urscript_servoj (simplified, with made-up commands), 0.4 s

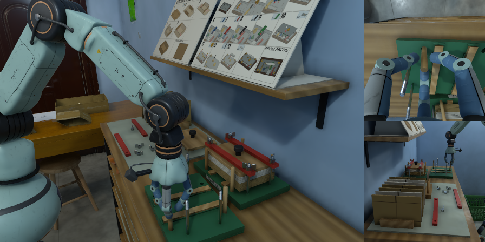R joints 67 34 93 8 52 -111, 189 -493 91, -3 2 -100, 78 63 -1, 22, tips 0 -19 147, 17 10 147, -17 9 146. Torso joints 268. Base. Camera -143 -899 513, 64 68 -35, 72 -70 -4
servoj([1.1694, 0.5929, 1.6248, 0.1424, 0.8996, -1.9410])
rq_move(215)
set_thumb([0.000, -0.019, 0.147])
set_index([0.017, 0.010, 0.147])
set_middle([-0.017, 0.009, 0.146])
set_torso([0.268])
set_base([0.000, 0.000, 0.0000])

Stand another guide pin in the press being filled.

servoj([1.1132, 0.4732, 1.6516, 0.1272, 0.9908, -1.9405])
rq_move(213)
set_thumb([0.000, -0.019, 0.146])
set_index([0.018, 0.010, 0.147])
set_middle([-0.016, 0.009, 0.146])
set_base([0.000, 0.000, -0.0001])
